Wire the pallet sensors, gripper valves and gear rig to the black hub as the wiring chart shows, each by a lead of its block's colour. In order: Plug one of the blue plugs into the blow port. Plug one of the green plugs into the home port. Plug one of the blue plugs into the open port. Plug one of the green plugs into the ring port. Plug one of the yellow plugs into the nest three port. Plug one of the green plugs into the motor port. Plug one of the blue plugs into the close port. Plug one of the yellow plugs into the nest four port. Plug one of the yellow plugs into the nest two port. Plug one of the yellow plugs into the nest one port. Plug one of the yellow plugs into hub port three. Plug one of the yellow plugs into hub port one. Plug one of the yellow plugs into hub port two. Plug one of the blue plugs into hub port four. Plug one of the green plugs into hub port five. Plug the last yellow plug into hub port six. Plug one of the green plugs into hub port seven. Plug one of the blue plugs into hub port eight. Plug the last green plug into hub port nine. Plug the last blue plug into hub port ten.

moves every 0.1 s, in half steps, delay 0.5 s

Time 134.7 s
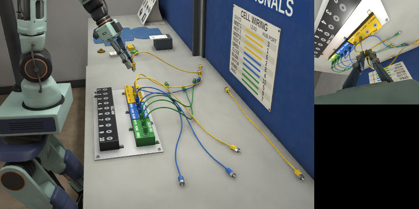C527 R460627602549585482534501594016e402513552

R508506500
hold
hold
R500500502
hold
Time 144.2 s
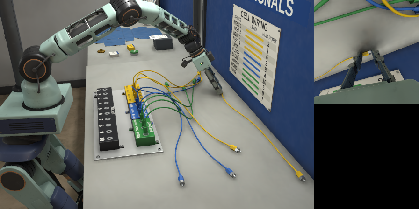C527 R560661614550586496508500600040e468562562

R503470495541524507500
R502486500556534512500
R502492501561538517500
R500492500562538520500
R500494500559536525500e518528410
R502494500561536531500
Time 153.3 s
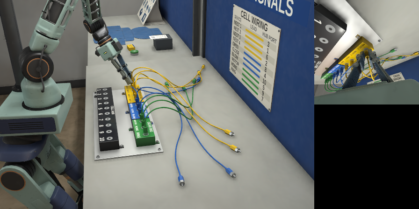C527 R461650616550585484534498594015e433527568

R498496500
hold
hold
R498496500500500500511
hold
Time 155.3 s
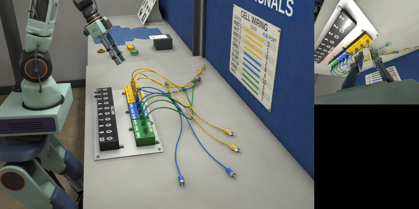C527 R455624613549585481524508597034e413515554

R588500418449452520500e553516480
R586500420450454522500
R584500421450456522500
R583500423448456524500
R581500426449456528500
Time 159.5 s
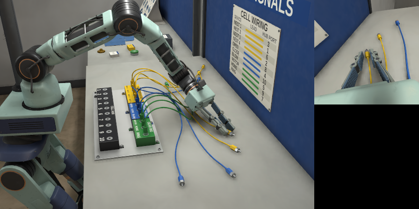C527 R555663530558550435425500433017e471563536

Re503510487
Re506522464
Re509532449
Re508536445
Re506540447
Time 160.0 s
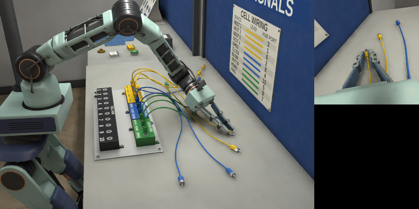C527 R555663530558550435426500433015e471563536

R500504498e504544448
R498490499e501522467
R494470501e491484488
R483440508503502497500e483454496
R469420515507506494500e474440494
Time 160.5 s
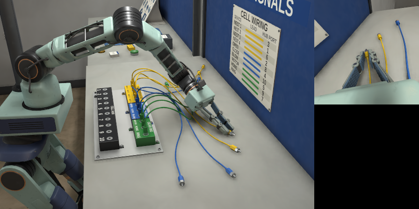C527 R555664530558550435426500433015e473571524

R454408521516514488500e464432488
R441402528530522479500e455428482
R430404533540530470500e450428479
R422410537548536466500e450436479
R419426539550540466500e453446482
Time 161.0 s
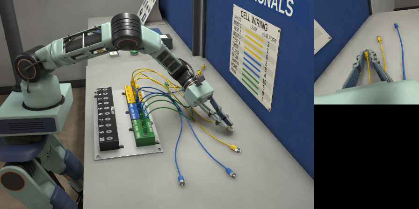C527 R551652531558551436425503434015e469565518

R415442540550542466500e458456487
R415460540550544466500e467466491
R413476543550546468500e472474494
R413488543549546470500e479480497
R413496541549546470500e483484498
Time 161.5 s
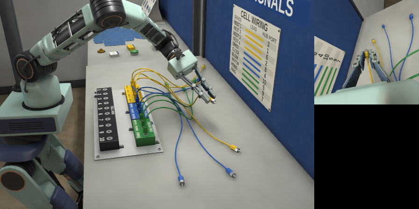C527 R532628541556559442417545465015e456547513

R415500540549548470500e485486499
R417502540549550472500e486486503
R415500542549550474500e485484506
R413500543549552474500e485482508
R413502543548552477500e484482512
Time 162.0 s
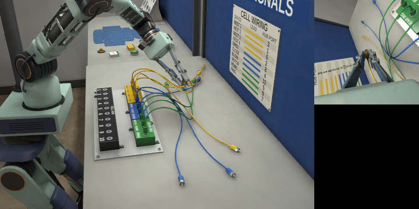C527 R511622551554566447431570518015e448539511

R412502545546554479500e482478519
R410502546546554479500e480476521
R406502546546556479500e477474524
R399502550547556481500e470470532
R391500554545558483500e464466539
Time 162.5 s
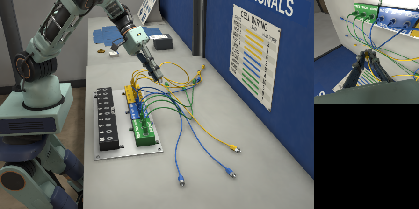C527 R488622562550574456471563572015e444535513

R388500557542556486500e457462547
R386502557539550489500e453462552
R391514552529540493500e449464563
R404532545518526498500e444466577
R434554534510512500500e444474577
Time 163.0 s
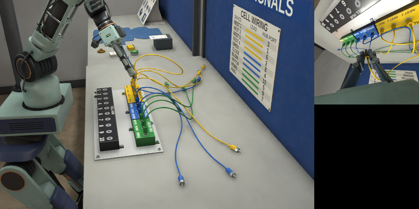C527 R462622574546581465524527593015e436526521

R471566517e458486567
R493570506e491500558
R499564502503500503500
R499550502
R498530500
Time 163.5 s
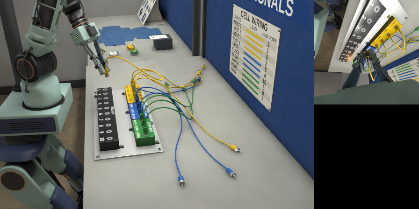C527 R435627587543585470557501582015e420516541

hold
hold
R500500502
hold
hold
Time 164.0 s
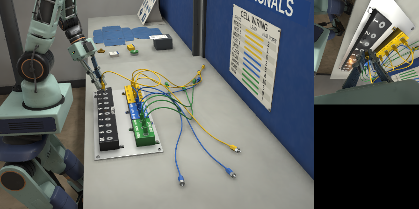C527 R433643588542586470557500582015e423518553

hold
R504506501
R511514504499500502500
R509516504
R505514503
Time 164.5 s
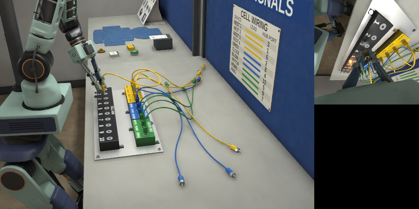C527 R433644589542586471557500582015e423518553

R502512501
R500512500
R500516500
R500518500
R500522500
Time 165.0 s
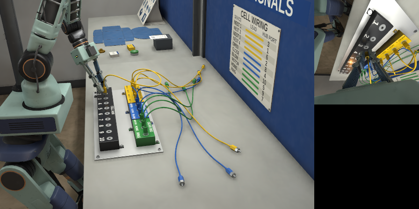C527 R435647589541586470557501582015e427520556

R500526500
R500522500
hold
R498504500
R499498502
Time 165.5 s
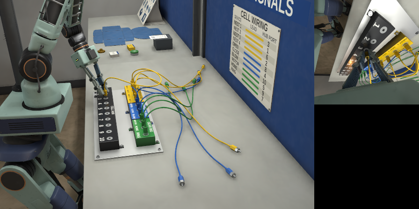C527 R435650589542586470557501582015e430523560

R499496502e501498485
R499494502e502498489
hold
hold
R499496502500500500512
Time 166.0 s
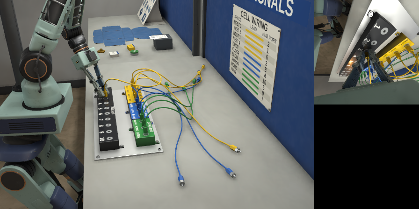C527 R435651589542586470557501582015e430523560

hold
hold
hold
R495490503
R485472508
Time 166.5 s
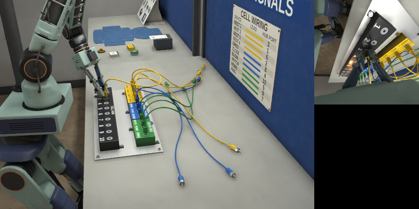C527 R435651589541586470557501582016e431523559

R477450516
R469430524e448472471
R460412530502502500500e438470463
R454402533503502497500e437474457
R458396541507504496512e463486457
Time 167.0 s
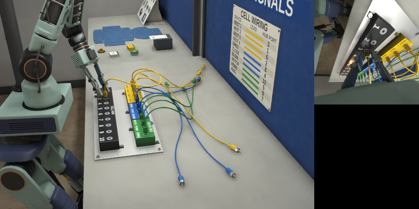C527 R434648590541586470557501582028e428521557

R471396550516510496500e500498463
R506412560523514495500
R551446570527514494500
R583476575529516493500
R601498573534518494500
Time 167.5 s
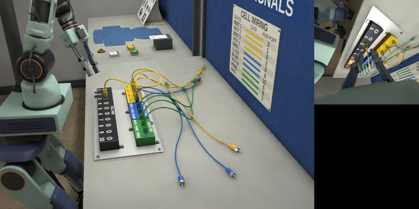C527 R423624599542587474558497581028e414515547

R608510569538518495500e470492505
R610514567540518495500e456488514
R608510569542520496500
R609510571545520500500
R610514569546520502500
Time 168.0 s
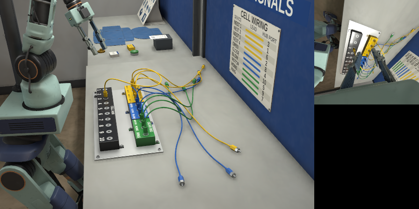C527 R436611617543590490568474568040e415515543

R608514569546520504500e542516513
R608514569548520505500e530514522
R608512567549520507500e527514529
R606512566547520510500e533518535
R608512567546520512500e542524538
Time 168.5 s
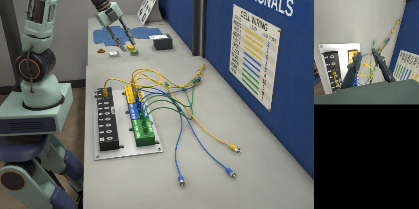C527 R465614635544588515579454541040e418516546

R608514565544518514500e554534537
R610514565545518516500e567544532
R610512565543516517500e582556524
R612514566541514517500e593572513
R610520565539512518500e603592503
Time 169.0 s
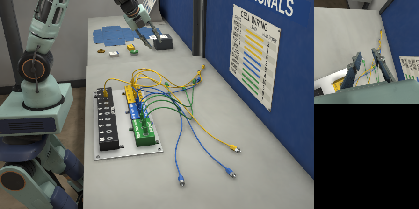C527 R494617654542580543588452504040e429521554

R608526565537512518500e609614499
R600542559535510519500e601628501
R591564555533508517500e592644505
R578584545528508516500e574650508
R564596536524506515500
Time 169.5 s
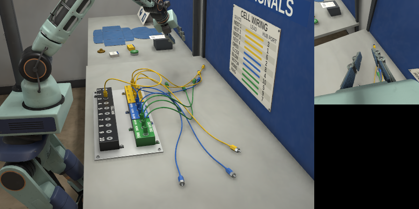C527 R523621672536567565593472477040e452539560

R547594526519504512500
R531580517512504506500
R517556510507502503500
R507532504
hold
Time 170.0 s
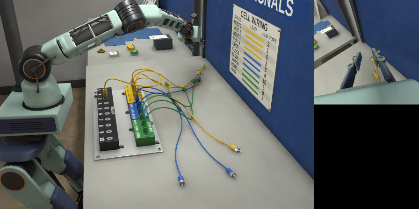C527 R545638686531554578594495466040e474576562

hold
hold
R500502502
hold
hold
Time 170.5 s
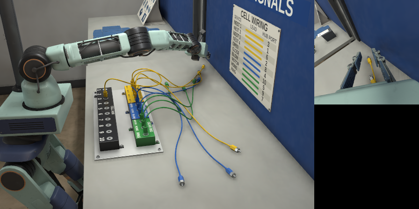C527 R550650688530550581594501465040e476592565

hold
R503520503500492500488
R506540507500482500500
R505554505500480500500
R502550501500486500500
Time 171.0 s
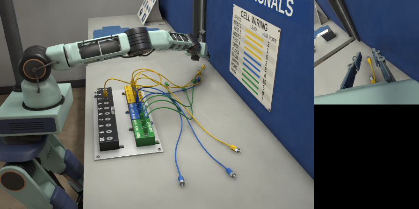C527 R550650689530550581594500465040e476592565

R500540500500492500500
R500528500
R500512500
R500504500
R500502500
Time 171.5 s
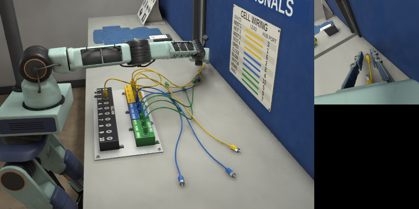C527 R551659690520550584597500477028e475607571

R500502500500500500472
hold
hold
hold
hold
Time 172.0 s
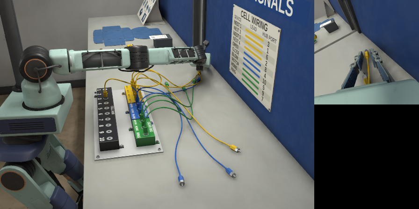C527 R551663690519550584598500478028e474610573

hold
hold
hold
hold
Re498514492
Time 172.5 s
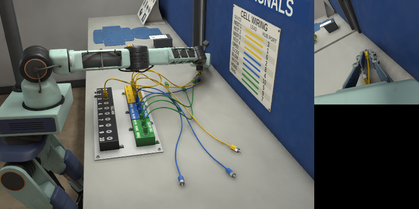C527 R551663690519550584598500478015e474610573

hold
Re499520496
hold
R502498500e497520497
R498480499
R492460494
R476436483499500496500
R457422473497498495500
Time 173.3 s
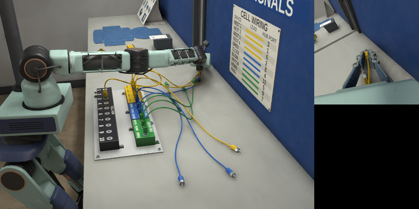C527 R551664690519550584598500478015e474614572

R438416461489494490500e519392413
R423416452480492484500e503366423
R414418446474490477500e482340439
R414422446470488476500
R416422446465484475500
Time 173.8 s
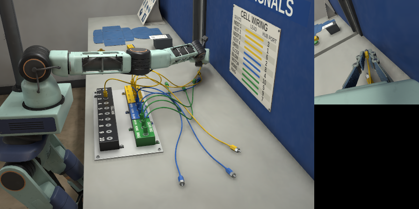C527 R547653687521550584597498477015e478604558

R415420444463482474500
R413422444461482472500e427378484
R411426445459480473500
R406436442457476473500
R397448438453474474500e420418490
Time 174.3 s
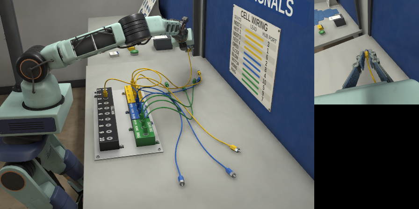C527 R526632674525562574596476487015e471563544

R395466436453474476500e424434493
R392478435452472478500e425442495
R390488431451470483500e430452498
R388494432449470485500e434460501
R390498433452470489500e441468503
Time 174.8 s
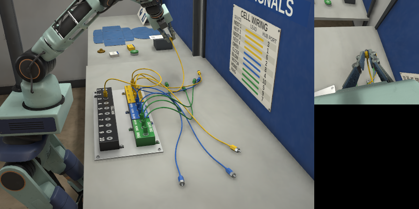C527 R502613657532578554586452518015e450534539

R388496434453470490500e445472502
R388496432454472494500e453478503
R388498432456472498500e466486502
R388500432459474499500e475490500
R388502432461476501500e484494504
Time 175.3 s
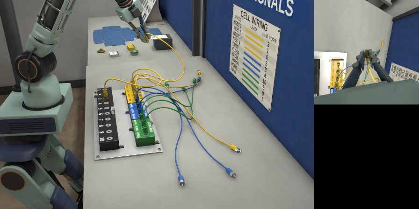C527 R470609637538589524565456562015e430521538

R389518436464478502500e485494514
R396538440468480503500
R425554460476486503500
R461560484487492505500
R483564498493496506500
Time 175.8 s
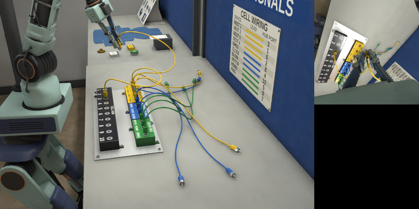C527 R444610620540592501546479586015e420516537

R489568498e462494542
R497566503e522510542
R505568505e562522547
R513566503500498502500e556522547
R519550504e537518535
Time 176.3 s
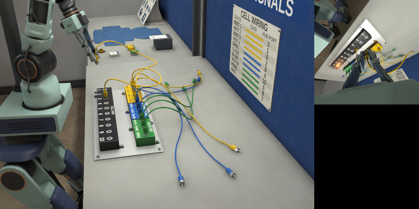C527 R425622609539591486535500594015e409513546

R521532503e527514520
R515516503
hold
hold
R502500500
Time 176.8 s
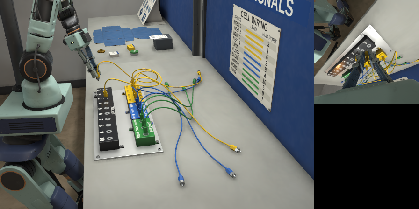C527 R426640610538591485534501594015e419518558

R502500500
hold
hold
hold
hold
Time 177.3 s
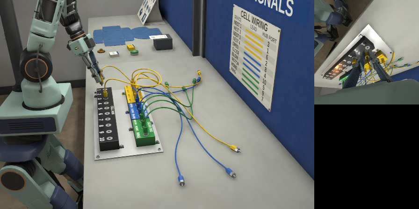C527 R429643610538591486534500594015e421519559

hold
hold
hold
hold
hold
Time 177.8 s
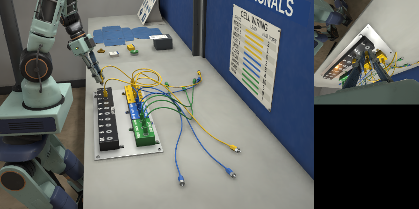C527 R429643610538591486534500594015e421519559

hold
hold
hold
R507506503500500498500
R513512503
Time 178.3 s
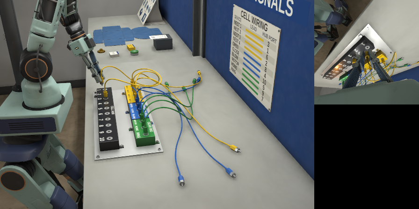C527 R429643610538591486534500594015e421519559

R513514503
R507514503
R502512501
R500512500500500498500
R500514500
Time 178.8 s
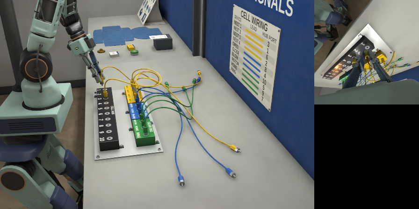C527 R430644610539591486534500594015e422519560

R500518500
R500522500
R500526500
R500522500
hold
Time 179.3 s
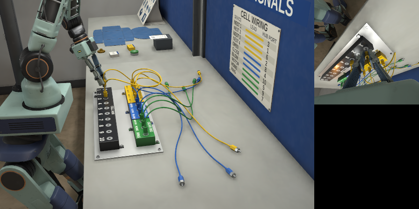C527 R431648611540591486534500594015e425522564

R500504500
R500496500
R500494500
hold
hold
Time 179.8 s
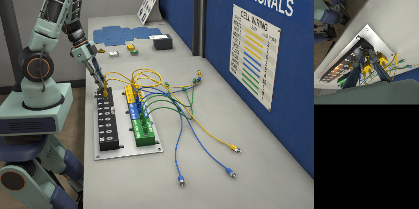C527 R431651611541590485534500594015e427523567

R498494500500500500511
hold
hold
hold
hold
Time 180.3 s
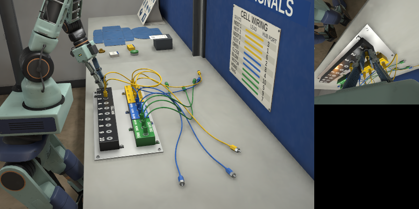C527 R432651611539591486534500594015e426523565

R494488501
R487468505e483488481
R476442510e464478469
R468422512e445470459
R464416512502502500500e435470458
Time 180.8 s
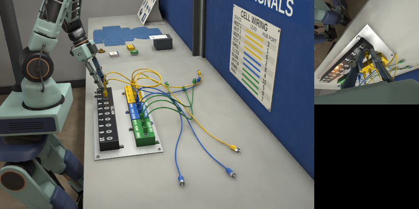C527 R431650611539591486534500594027e426522565

R468424512e428474457
R472430511504504499500e425478462
R476432514506504499513e452486462
R494434518510508500500e510498465
R512436526515510503500
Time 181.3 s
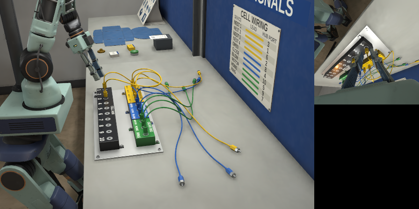C527 R424634613539591487534499594027e414516556

R532442534521512501500
R569466539527516502500
R603492546533520503500
R622508550538524505500
R620514548541524507500e540514476
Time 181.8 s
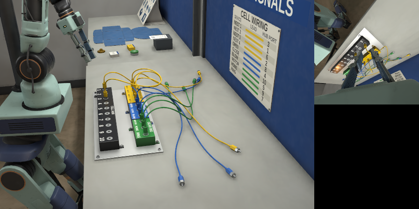C527 R421616618538592493539491592040e409513545

R618514547543524510500e549518474
R622514548546526512500e556524475
R620514546544526514500e562530477
R620514548547526518500e573540477
R620514548546526522500e580550475
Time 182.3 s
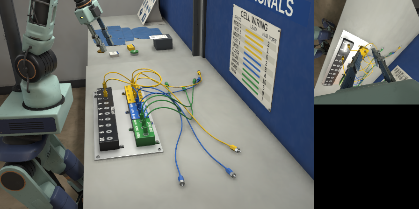C527 R443612629535593511554470578040e420516538

R620514546547524524500e589562477
R618514547545524525500e593576476
R621514546543524527500e597594477
R620516548542520529500e597610484
R618518547538518530500e592622491
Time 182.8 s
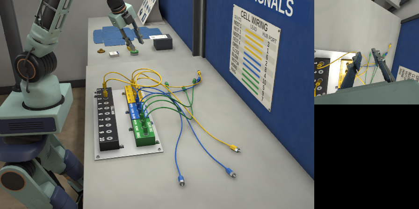C527 R475616642528587540576454546040e439526532

R620524546536518531500e585636503
R615536545533516529500e573644516
R602560540531512528500
R591580536529510526500
R575596530524510523500
